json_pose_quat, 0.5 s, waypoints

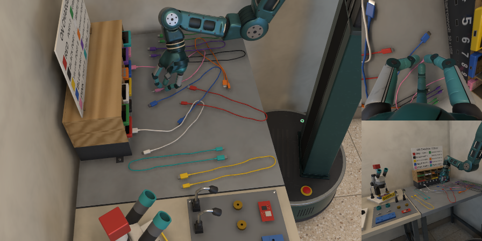R 495 153 62, 36 9 -93, 76 -60 24, 12, tips 0 -15 153, 13 7 153, -12 7 153. Base. Camera 245 1081 1058, 13 -61 -78, -99 -14 -6
{"arm": {"position": [0.495, 0.153, 0.062], "rotation": [0.042, 0.877, 0.442, 0.182], "gripper": 0.012, "thumb": [0.000, -0.015, 0.153], "index": [0.013, 0.007, 0.153], "middle": [-0.012, 0.007, 0.153]}, "base": [0.000, 0.000, 0.000]}

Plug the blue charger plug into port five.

{"arm": {"position": [0.521, 0.174, 0.051], "rotation": [-0.002, 0.848, 0.503, 0.166], "gripper": 0.013, "middle": [-0.013, 0.007, 0.153]}}
